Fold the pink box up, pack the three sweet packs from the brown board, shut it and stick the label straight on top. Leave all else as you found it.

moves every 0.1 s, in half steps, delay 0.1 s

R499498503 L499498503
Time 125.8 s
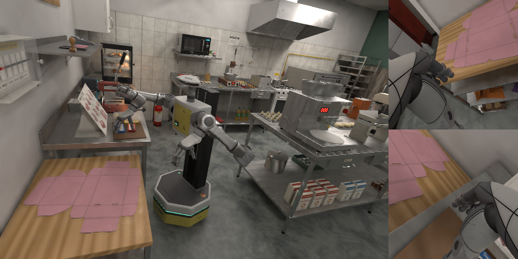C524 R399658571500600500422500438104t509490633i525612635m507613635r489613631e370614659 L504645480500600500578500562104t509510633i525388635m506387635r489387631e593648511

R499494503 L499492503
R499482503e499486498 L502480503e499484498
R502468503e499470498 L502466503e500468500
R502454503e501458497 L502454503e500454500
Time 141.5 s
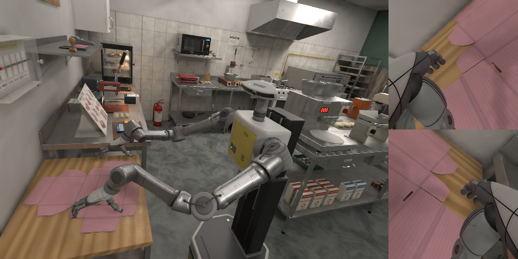C524 R402685521505600501401505484104t506465618i525638615m507641614r489638614e491657578 L419685416506600501599494516104t506536618i525360614m507359614r489362613e528648403

R496536498t500503504i500497504m500492508r500495504 L494538501t500498504i500507507m500508508r500505504
R500536496t500504505i500496504m500491508r500496504 L499536503t500496505i500507507m500509509
R506534494t500504504i500495504m500495504r500496504 L503534505t500495504i500505504m500505504r500505504
R518520491i500495504m500497503r500496504 L514522510t500496503i500501501m500501500r500504504
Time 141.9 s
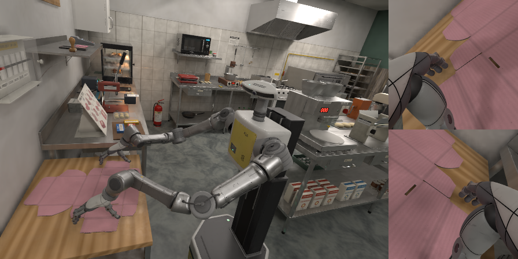C524 R401693520506600501402506484104t507471623i525634620m507632622r489633617e493660576 L418693416506600501599494516104t506531623i525368622m507368622r489366617e527650406

R530508491t499503502i500498501m500499500 L527508514t499490505i500505502m500502499
R531506490499498498500t499510505i500495502m501494502 L536506508500498500500t499483507i500509504m500506502r500502502
R530504488501496497500t499517507i500492503m501491503 L540504496t499479507i500512505m500508503
R532504487501494497500t498509504i500494503m501493503r500496502 L547504489501496497500t498485505i500509504m500505502r500504503
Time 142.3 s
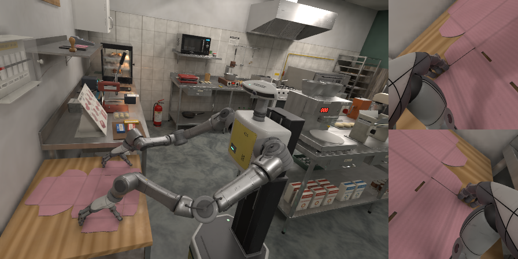C524 R405696518504600501401504483104t507475627i524630623m506633622r489630621e496663577 L422696419504600500599496517104t507523628i524371623m506370623r489370621e531655405

R537506484501494497500t498500500i501498501m500497502 L554508485501494497500t498491503r500501500
R539506483500494496500t498498498i501500500 L559508484501494497500t498490503r500503502
R542506481500492496500t499500500i501496503m500493505r500498502 L565508483501494497500t498490502e543526466
R546506478501492494500t500509501i500490507m500488508r500495504 L569508482501494497500t498492502m500503501
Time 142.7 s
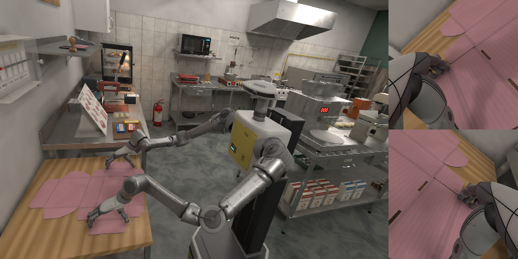C524 R411695515504600501402504480104t507478628i524629623m506631623r489627623e498666578 L432695417504600501598496520104t508517630i525373625m507371623r489373622e539661399

R548506479501492494500t499502501i500496503m501496502r500503498 L572508483501492497500t498493502i499506502
R548508479501492494500t500509501i500492505m501490505r500492505 L572508483501492497500t498496501i499504501m500502501
R548512479501492494500t500508501i501493504e508508505 L570508484501492497500t498498501i499503501
R548512479501492494500t499504500m501492504r500497502 L569508482500492496500t498499501
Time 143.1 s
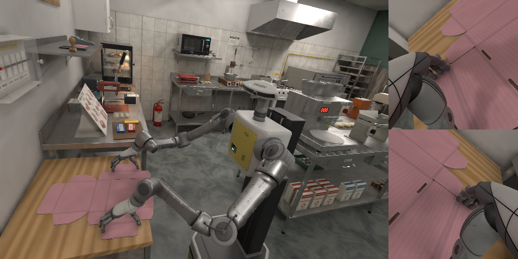C524 R420695511503600501403503475104t508482630i524625627m506627627r489625624e501669580 L446695413503600501597497525104t508517630i525373624m507371623r489374623e550667392

R547512480t499502500i501496502m500494503r500496502 L566508485501494494500t499502499i500500501m499501501r500501501
R543514482502494492500t499500500i500498501 L560506483502494496500t499501499
R542514483502494492500t499499500m501495503 L554506485t500493500i499509506m499509506r500505503
R541514486t499498499m501495502r500499500 L545506486500496496500t500491501i499510506r500509505
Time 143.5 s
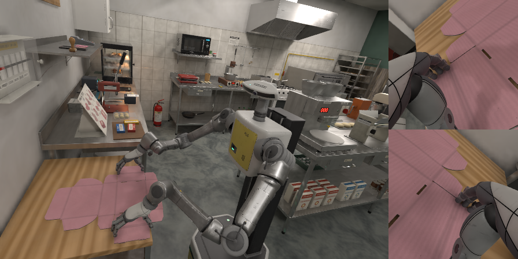C524 R429694507502600501404502471104t508486630i524623629m505624629r489619629e503671581 L459695411503600501596497529104t508519629i526372624m507370623r489373623e561672387

R536514489i501498501r500498500 L536508489t500491502i499510506m500510506r500509505
R523514495t498490497i501505496m501504496r500510492 L522510493t499495501i499507503m499507503
L511512495t499499500i499504502m499505502
R506512499t499493497 Lt499501499
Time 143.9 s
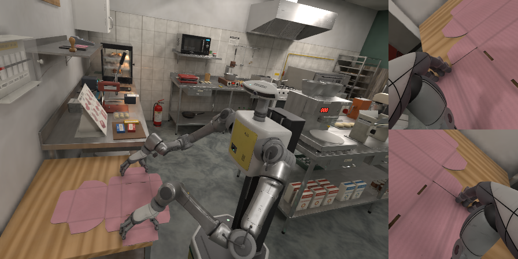C524 R435695505502600501405502470104t508482629i524624628m505626628r489621627e506673581 L466695409502600500595498530104t509513630i526377629m507374628r489379627e566674385

Lt499502499i499503501m499504502
R502502499t500498499i500501500m501500501 L507508496t499503499
R500476504i501501499 L508486490i499502501
R498460508 L509470487t499502499
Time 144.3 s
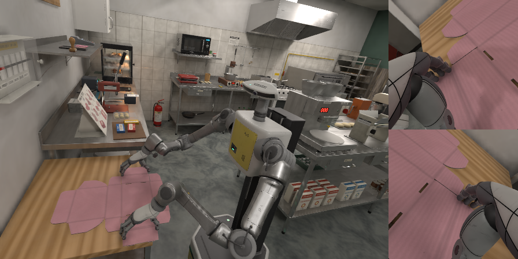C524 R436695505503600501405503470104t507475626i524628625m506629624r489629621e506673581 L466695408502600500595498530104t508515629i526376628m507374628r489379627e567674385

Lt499506498i499498498m500500499r499493495e488482489
R504488502 Lt499510497i500494495m500494496r500492494
Ri500500501 L503496501i500494496m500494496r500491494
Lr500494496
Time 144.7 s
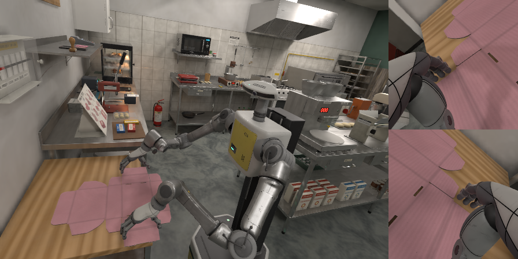C524 R435690506505600502405506469104t507473626i525629624m506629625r489629621e503671581 L467691407505600501595495530104t507522627i525376627m507375628r489376625e566672383

hold
R503498501
R501492502 L503492501
R502486499498500501500i500497502m500498501r500500501 L499488506t500499500i500502501m500502501r500501501
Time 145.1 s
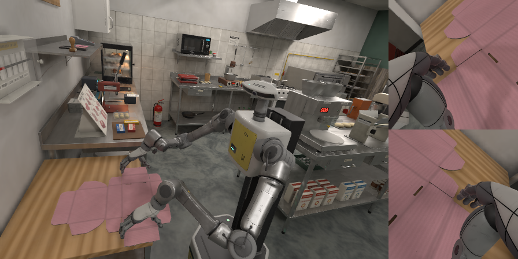C524 R435690506506600502405506469104t507473626i525629625m506629625r489629621e503671581 L467691407505600501595495530104t507526625i525372625m506371625r489371621e566671382

R520486487490500504500t501505501i500496503m500496503r500496503 L479490530504500502500t500498501m500501500r500503502
R542490476482500504500t500505502i500495502m500498501r500493505 L453494560507500503500t500492504i500505502m500503501r500506504
R555494470479498504500t500500499i500498501r500499501 L439496576506500506500t500497501i500502502m500502502r500502502
R555494468477498505500t500501500i500496503m500497502r500498501 L438496579506500506500t500497500i500503503m500504504r500503503
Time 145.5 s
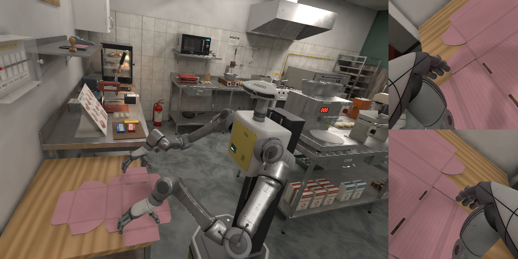C524 R441687502503600493405501469104t507477627i525624628m506626627r489624625e508675582 L460689415504600504595495530104t507522628i525376627m506374626r489375624e557671389

R555494468477498505500t501505502m500495504r500496503 L440496578506500506500i500503503m500504504r500504503
R555492468476498503500t501506503i500494504m500492506r500494504 L438496579506500506500t500498500i500506503m500505503r500506504
R555492468476498503500t501508504i500493503m500491505r500492505 L437496577507500507500t500496502i500506503m500506503r500506503
R555494468477498505500t501508504i500492504m500494503 L439498576507500507500t500496502i500505503m500506503r500505503e450486552
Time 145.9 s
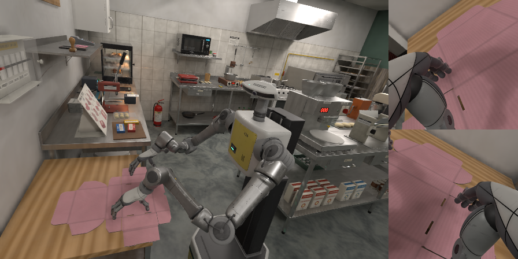C524 R451686495500598478405493468104t508481628i525620631m506621631r489621627e515681582 L448689430501600508595496530104t508520627i525379630m506378630r489379627e547670399

R555496468477498505500t501505503m500494502r500493503 L444500573505500508500t500496502m500505503r500504502
R554496466476498503500t500501500i500496502m500494501r500494502 L449506565504502507500t500496502i500503502
R554494466476498503500t500501500i500494501m500492501r500492501 L467520542503500505500t500497502m500502501
R555494468477498505500t500504502i500492501m500491501r500493500 L489536516
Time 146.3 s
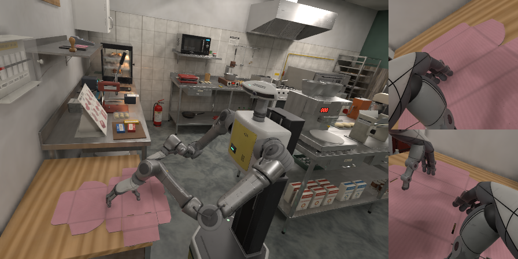C524 R462685488497592462406484469104t509488632i525613635m506612635r489612631e526689580 L435689446497599512596499529104t508515630i525384633m506384634r489384630e537667410

R554500469475498506500t501507502 L501538502t500493502i500505502m500503501
R546510471475496509500t501510502i500495500m500495500r500495500 L503536498t500498501i500501500m500500501
R528526480474494514500i500496500m500495500r500495500 L503536498t500496501i500502501m500500501
R512542490472494520500t501504500i500496500r500495500 Lt500491502i500504501m500502501
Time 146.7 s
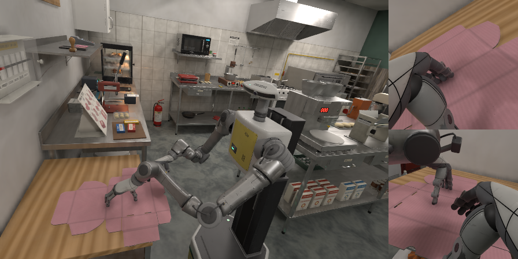C524 R474685480493582444409472471090t510497634i525603636m506602635r489604631e545697579 L433693448494599512595502530104t509512632i525388634m507385633r489384630e538668413

R507550496472494523500t501503500i500496500m500497500r500496500 Lt500489502m500503501
R507548496472492523500t501503500i500496500m500497500r500497500 L503534498t500489502m500503502
R501534497479494520500t501504500i500496500m500496500r500496500 Lt500491503i500499500
R493518500489498516500t501505500i500496500m500496500r500496500 Lt500494502i500497500m500502503
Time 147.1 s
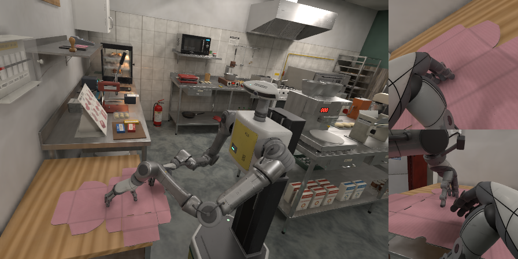C524 R476693478485570430415455473082t510500634i525598636m506598635r489599631e558699582 L434693448495599512595502530104t509511632i525392636m507385632r489384630e537668413

R489510497494500513500i500496500m500496500r500495500 Lt500496501i500497499
R490506495496502512500t501504500i500496500m500496500r500496500 Lt500497501i500498499m500501502
R491504496496502512500t501504500i500496500m500495500r500495500 Lt500497501i500497499
R489504497496500509500t501504500i500496500r500497500 Lt500498501m500500502
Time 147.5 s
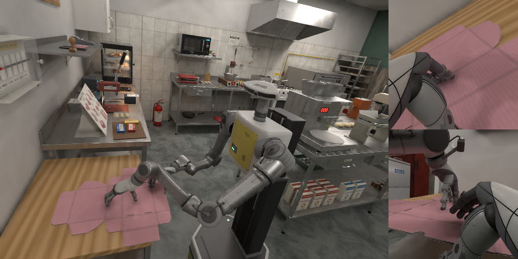C524 R474695478478563426421444476071t511506634i525593636m506593636r489593631e563700581 L433693448494599511595502530104t509512632i524392636m507386633r489384630e537668413

R489500497501500494500t501504500
R491494496508500476500t500504500i500498500m500498500e452488514 Li500497499
R493488497511500465500t500510500i500494500m500497500 Lt500499500i500497499
R493486497513500464500t500500499i500501500m500501500
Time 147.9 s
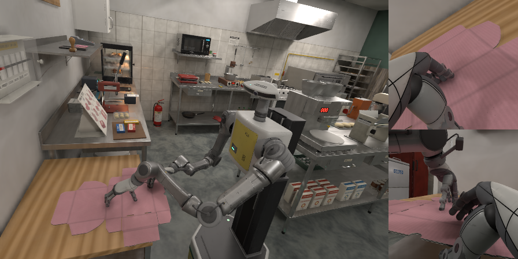C524 R472695477481565427419447475063t512511634i525589636m506589636r489590631e560700581 L433693448494599511595503530104t509512632i525389635m507386632r489384630e538668413

R492486498513500464500t500501500i500502500
R491486496513500464500t500499500m500502500
R488486496513500464500
R485486495512498462500t501504501r498498501 Lt500497501
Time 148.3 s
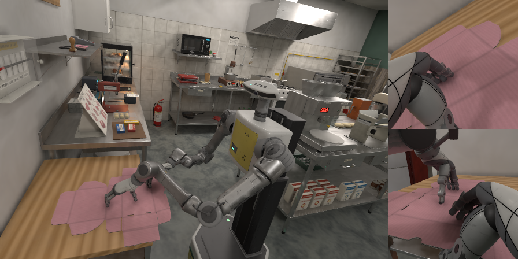C524 R471692477501574433407476472065t512509634i525590636m506590636r490592631e542695582 L433693448494599511595503530104t508513632i525386634m507386633r489384630e537668413

R482486495512498462500t500505500i500498500m500499500r498497501 Li500501500
R482488495513500461500t501511500i500496500m500497500r499494501
R480490494513500461500t501518499i499492499m500496499r499494500
R479492492513500464500t501521498i499492499m500495499
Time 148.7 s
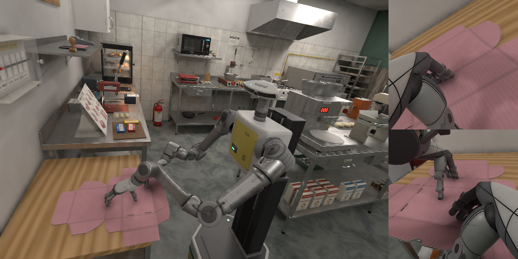C524 R469689476521576439404503471062t512509634i525587636m506588636r490589631e526689580 L433693448494599511595503530104t508512632i524391636m507386633r489384630e538668413

R469486491509500469500t501515499i500497500m500498500r499497500
R455480488504500476500t500506500i500503500m500502500r499501500 Lt500498500i501495498
R445476485497500495500t499496501i501511501m500507501r500508500
R444476483489500512500t500500501i500505500m500502500r500502500
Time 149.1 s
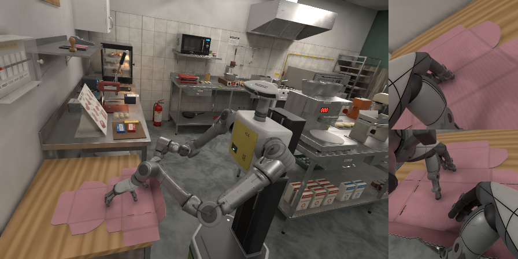C524 R464686475535574442407522471054t513514634i524582635m506586635r489586631e517684576 L433693448494599511595502530104t508512632i524392636m507386633r489384630e537668413

R449478487484502524500t500499500i500505500m500503500r500503500 Lt500496501
R455484488482502532500t500501500i500500499m501500500r500499500 Lt500497501
R457496487481500533500t500508500i500497500m500499500r500496500 Li500495498
R458508493481500531500t501519500i500492500m500495500r500494500 Lt500498501
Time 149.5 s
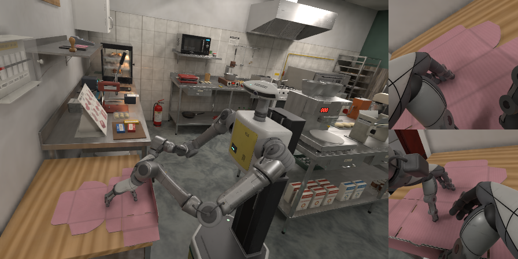C524 R454681471524572435405505470069t511505634i525590635m506590635r489590631e516684574 L433693448494599511595503530104t508513632i525392636m507386633r489384630e538668413

R480508524487502517500t502531497i499487499m500493499
R504504559491502501500t503534494i499486498m500492498
R514502579493500493500t501520496i500493499m500496499
R514504583495498492500t500510498i500494500m500494500r500499500
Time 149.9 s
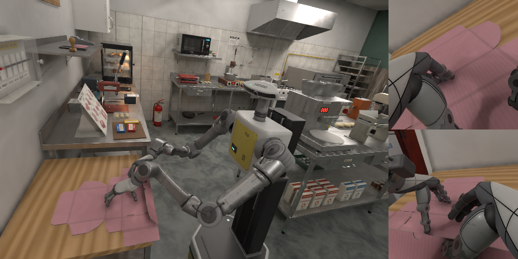C524 R449682476515568428405490471035t515529632i524576634m507583634r489584631e521686579 L433693448494599511595503530104t508513632i524392636m507386633r489384630e538668413

R514508583497498492500t498501501i500496500m500492500r500496500
R511510581497500495500t499502501i500495500m500492500r500492500e528480579
R502512574498500497500t499505499i500494499m500493499r500490500e523476571 Lt500499500m500499502
R491512565t500509498i500494499m500494500r500489500e513476555
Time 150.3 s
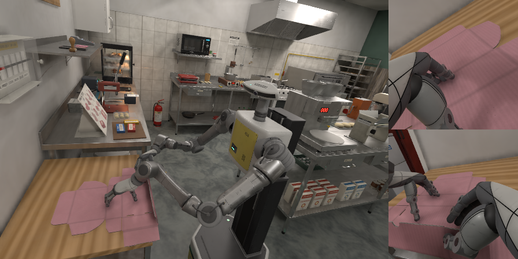C524 R453682494518565426405494471021t516534632i524570634m507574634r489580631e528683595 L433693448494599511595503530104t508513632i524392636m507386633r489384630e538668413

R473506529500498496500t498492503i501506502m500502502r500498500e488480519
R458498489501500494500t498488503m500504502e462486484
R458492456504500495500t498487503
R473488439507500496500t499493501
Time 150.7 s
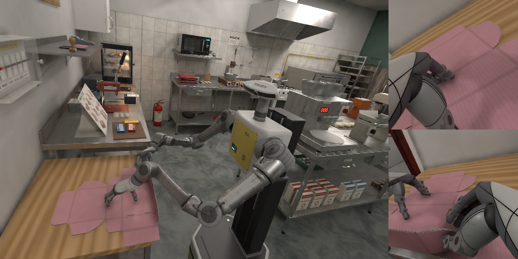C524 R448683500520564426405496470027t515529634i525572635m507573635r489574631e526679600 L433693448494599511595503530104t508513632i524392636m507386633r489384630e538668413

R499488434511498495500
R519490436513496494500
R535496443513492494500t500502499
R547502447514490491500t501503499
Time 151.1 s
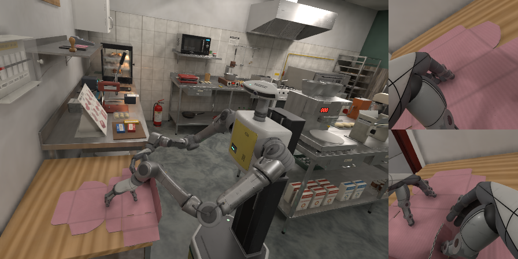C524 R446681488524568431405502468036t514522635i525574636m507574636r489575631e516678591 L433693448493599511595503530104t508513632i524391636m507386633r489384630e538668413

R553512457515492490500t501503499
R554520466517492489500t500502500
R537514479t500502500
R514506491504498495500
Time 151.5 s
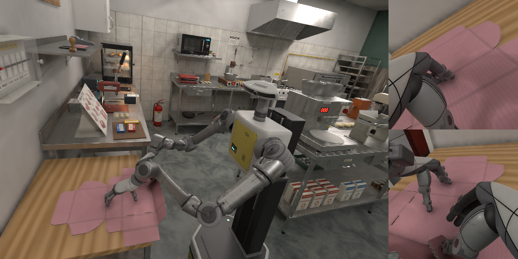C524 R458684479533573440408512463031t515526634i525574636m507574636r489575631e513678585 L433693448494599511595503530104t508513632i524391636m507386633r489384630e538668413

R502502499t500501500
R500500500500500500500
hold
Rt500499500
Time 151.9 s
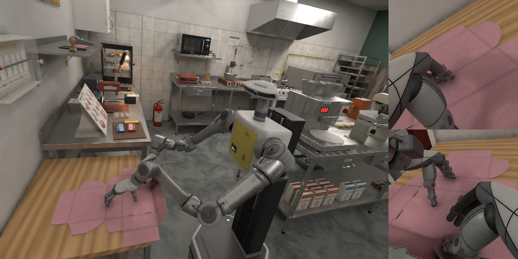C524 R460684478535574442408514463029t515529634i525574636m507574636r489575631e513678585 L433693448494599511595503530104t508513632i524391636m507386633r489384630e538668413

hold
hold
R498502497t500498500
hold
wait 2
